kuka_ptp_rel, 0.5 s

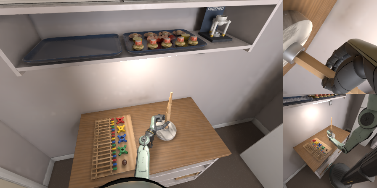R joints 15 4 77 -97 -28 9, 623 -309 148, 18 -98 -4, 98 18 -7, 20, tips 20 36 148, 30 75 149, 7 75 149, -13 52 67. Torso joints 822. Base. Head -11 43. Camera 112 -16 948, 72 -14 -68, -19 -98 0

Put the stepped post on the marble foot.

PTP_REL {A1 0.67, A2 0.85, A3 -5.36, A4 -8.60, A5 -0.05, A6 11.64}
GRIP(5.1)
